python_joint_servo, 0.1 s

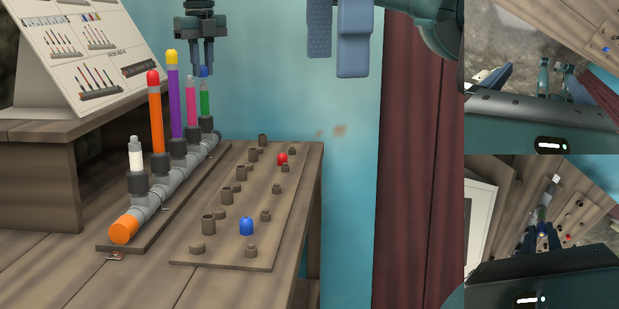R joints 110 61 -107 55 -82 95 -126, 501 -550 206, 0 0 -100, -88 -48 0, 21. L joints 128 54 -98 112 -60 102 -120, 368 224 321, 0 0 -100, 0 -100 0, 110. Torso joints 359. Base. Camera 453 629 365, -1 -96 -29, -100 2 -4
right.servo_j([1.914, 1.071, -1.876, 0.961, -1.436, 1.663, -2.199])
right.gripper.move(0.021)
left.servo_j([2.239, 0.942, -1.714, 1.962, -1.054, 1.787, -2.091])
left.gripper.move(0.110)
torso.move(0.359)
base.move(0.000, 0.000, 0.000)

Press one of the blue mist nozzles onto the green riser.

right.servo_j([1.914, 1.072, -1.875, 0.963, -1.436, 1.664, -2.198])
right.gripper.move(0.001)
